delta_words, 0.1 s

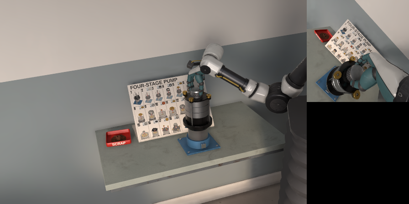R 144 590 1341, -1 100 1, -48 -1 88, 47, tips 15 13 124, 24 75 125, 8 75 125, -10 43 56, -22 41 51. Base. Camera 880, -4 43 90, 100 9 0

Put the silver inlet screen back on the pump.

R right 1 down 18 near 2 tipnear 1 tipright 1 close 15t506552480i496474492m498473490r500500500l501499501 B500500500
